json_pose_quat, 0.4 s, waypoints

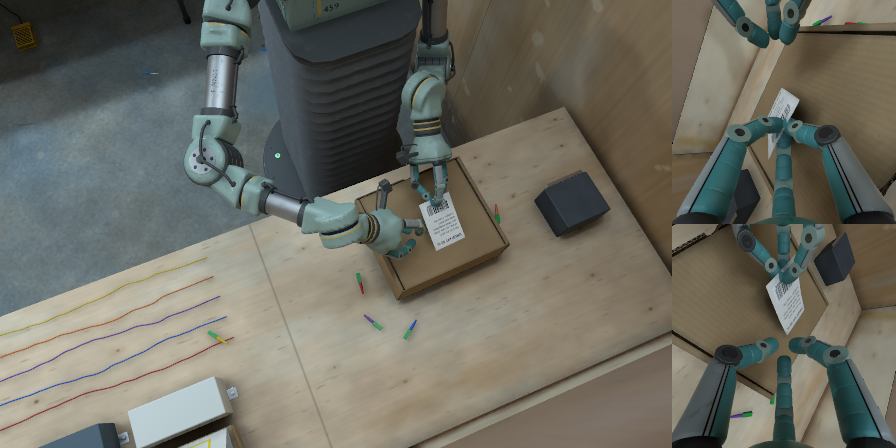R 587 -52 171, 9 67 -73, 91 25 34, 15, tips 0 -16 147, 13 8 147, -13 8 147. L 525 39 141, 82 -17 -55, -41 -85 -34, 0, tips 0 5 146, 7 -5 146, -6 -3 146. Base. Camera 860 -332 1243, -31 12 -94, 37 93 0
{"right": {"position": [0.587, -0.052, 0.171], "rotation": [0.162, -0.518, -0.774, -0.327], "gripper": 0.015, "thumb": [0.000, -0.016, 0.147], "index": [0.013, 0.008, 0.147], "middle": [-0.013, 0.008, 0.147]}, "left": {"position": [0.525, 0.039, 0.141], "rotation": [0.051, -0.836, 0.273, -0.473], "gripper": 0.000, "thumb": [0.000, 0.005, 0.146], "index": [0.007, -0.005, 0.146], "middle": [-0.006, -0.003, 0.146]}, "base": [0.000, 0.000, 0.000]}

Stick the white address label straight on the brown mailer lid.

{"right": {"position": [0.588, -0.052, 0.170], "index": [0.013, 0.008, 0.146], "middle": [-0.014, 0.008, 0.146]}, "left": {"position": [0.515, 0.038, 0.108], "rotation": [0.014, -0.887, 0.275, -0.371], "gripper": 0.016, "thumb": [0.000, -0.013, 0.135], "index": [-0.016, 0.009, 0.129], "middle": [0.015, 0.009, 0.129]}}
